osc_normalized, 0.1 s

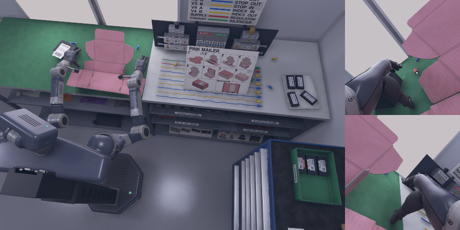R 731 -240 893, 54 -3 -84, 84 -5 54, 96, tips 15 -11 123, 21 104 125, 4 106 125, -13 107 121, -28 105 102. L 757 215 894, 53 -3 -85, -85 5 -53, 96, tips 15 11 123, 21 -106 124, 4 -106 126, -13 -107 122, -28 -104 102. Base. Camera -122 -560 2140, 38 5 -92, 11 -99 -1

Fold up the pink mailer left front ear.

[-0.037, 0.002, 0.000, 0.000, 0.006, 0.002, -1.00, 0.000, 0.000, 0.000, 0.000, 0.000, 0.000, 0.000, 0.000, 0.000, 0.000, 0.000, 0.000, 0.000, 0.000, 0.000, -0.044, 0.004, -0.004, -0.001, -0.010, 0.001, -1.00, 0.000, 0.000, 0.000, 0.000, 0.000, 0.000, 0.000, 0.000, 0.000, 0.000, 0.000, 0.000, 0.000, 0.000, 0.000, 0.000, 0.000, 0.000]
